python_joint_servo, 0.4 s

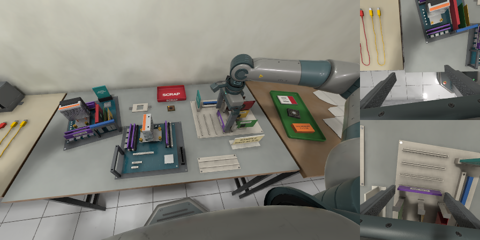R joints 85 59 -91 122 -96 87 -21, 500 -303 56, 0 0 -100, 100 -10 0, 128. L joints -3 116 14 114 -62 89 -151, 426 492 307, 0 0 -100, 3 -100 0, 128. Torso joints 628. Base. Head -12 52. Camera 128 -15 567, 61 -12 -79, -20 -98 0
right.servo_j([1.475, 1.028, -1.590, 2.137, -1.673, 1.511, -0.362])
right.gripper.move(0.128)
left.servo_j([-0.046, 2.025, 0.248, 1.989, -1.082, 1.553, -2.634])
left.gripper.move(0.128)
torso.move(0.628)
base.move(0.000, 0.000, 0.000)
head.move(-0.201, 0.902)

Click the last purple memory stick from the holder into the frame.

right.servo_j([1.445, 1.027, -1.601, 2.132, -1.706, 1.488, -0.362])
